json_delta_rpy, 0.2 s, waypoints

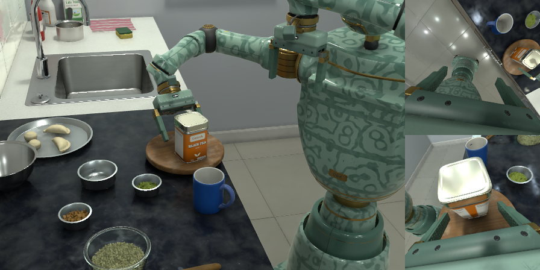R 449 -354 83, 26 68 -68, 94 -35 0, 110. L 410 -45 323, 0 0 -100, 0 -100 0, 110. Camera 1326 455 736, -67 -56 -48, -65 76 2

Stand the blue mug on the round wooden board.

{"right": {"position": {"x": -2.0, "y": -28.2, "z": 80.0}, "rotation": {"roll": -9.4, "pitch": 3.8, "yaw": -1.0}}, "left": {"position": {"x": 0.4, "y": 0.4, "z": 0.5}, "rotation": {"roll": -0.1, "pitch": -0.1, "yaw": 0.1}}}
